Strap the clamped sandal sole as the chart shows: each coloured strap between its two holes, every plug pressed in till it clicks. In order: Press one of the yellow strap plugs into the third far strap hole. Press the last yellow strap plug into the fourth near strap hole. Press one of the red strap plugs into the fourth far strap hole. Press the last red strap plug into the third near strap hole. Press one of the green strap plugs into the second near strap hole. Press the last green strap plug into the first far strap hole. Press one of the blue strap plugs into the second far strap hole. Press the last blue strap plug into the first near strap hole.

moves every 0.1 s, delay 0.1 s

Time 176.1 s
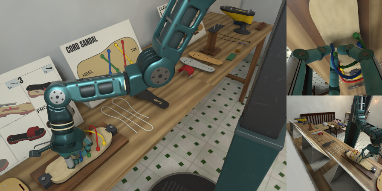C538 R445647363503597525502475597015t500485652i514508652m487508652e506578383

hold
R501499500t500504500i496498500m504498500
R502499499
R502500499t500504500i496498500m504498500
Rt500504500i496498500m504498500
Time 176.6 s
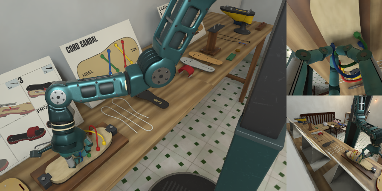C538 R446647363503597525502475597007t500488652i510506652m490506652e507578383

Rt500504500i496498500m504498500
Rt500505500i496498500m504497500
Rt500506500i496497500m505497500
R500501501t500503499i495497500m506497499
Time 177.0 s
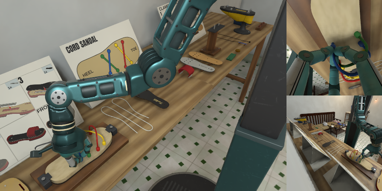C538 R446647362503597525502475597003t500490654i507504653m491505654e507578383

R499502501t500502498i494497499m502499498
R498503501t500504498m504497498
R499505501t500509496i492495495m510494495
R500507501t500514494i488493491m515491491
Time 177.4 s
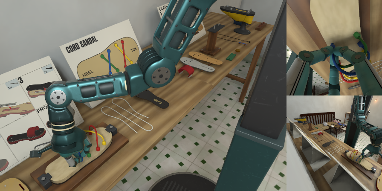C538 R445647363503597525502475597002t500490654i506504654m491505654e507578383

R500509501t500516492i484491488m518489488
R500511501t500513494i487493492m515491491
R501513501500500499500t500510496i491495495m511494494
R502513501
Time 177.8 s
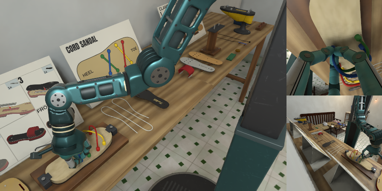C538 R445650363503597525502475597001t500491654i506504653m492505654e505577383

hold
hold
hold
R502502501
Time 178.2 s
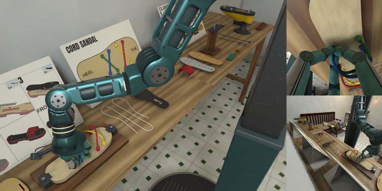C538 R445650363503597525502475597001t500491654i506504653m491505654e505577382

R502496502
R502497501
R501498500
Rt500506496i495497496m507496495
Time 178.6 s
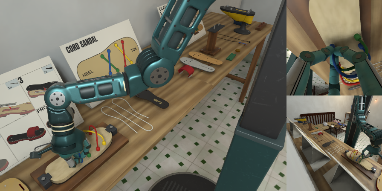C538 R445648363504597525501475597001t500490654i506504653m492505654e506578383

Rt500498498i503502498m499501497
Rt500492498i509505499m493504498
R501499500t500492499i510506500m493504499
Rt500493500m493504500
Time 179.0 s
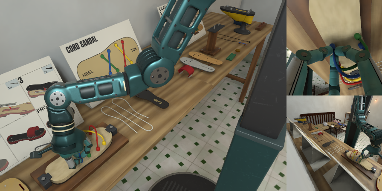C538 R445648363504597525501475597010t500486652i511506652m489507652e506578383

Rt500497500m497502500
Ri501500500
hold
Rt500501500
hold
R500499499
R500499498
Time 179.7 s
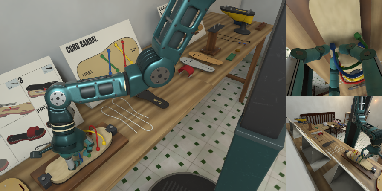C538 R445648363504597525501475597020t500482652i516509652m484509652e506578383

R500498496
R500495495
R499488496
R500480499t500496500i503501500m497502500
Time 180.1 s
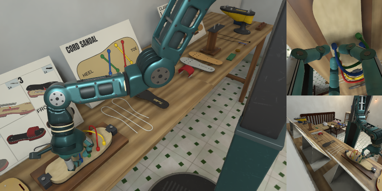C538 R445646361504597525502475597020t500482652i516509652m484509652e506577382

R500468500t500491500i507504500m492504500
R502460501498500500500t500486500i512507500m488507500
R509456503492500501500t500487500i512507500m488507500
R519457506487500501500
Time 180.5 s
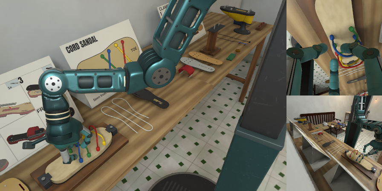C538 R446631361503598522502478598040t500471652i524514652m476514652e509579384

R526467508486500501500
R528479508488500501500
R524488506492500500500
R518494503495500500500
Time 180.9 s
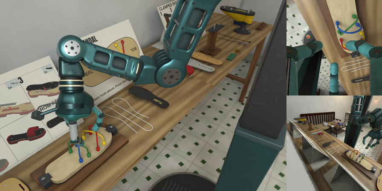C538 R455619363500600504502496600053t500465652i530517652m470517652e517582388

R510498501
hold
R500500500
hold
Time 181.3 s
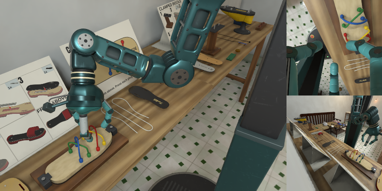C538 R460617364500600500502500600053t500465652i530517652m470518652e522583390

hold
hold
hold
hold
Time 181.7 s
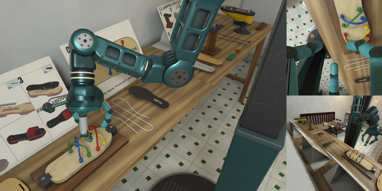C538 R460617364500600500502500600053t500465652i530517652m470518652e521583390

hold
hold
hold
hold
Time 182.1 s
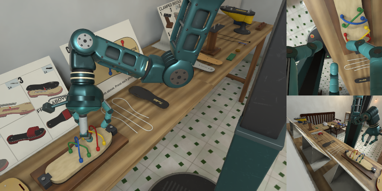C538 R460617364500600500502500600053t500465652i530517652m470518652e521583390

done
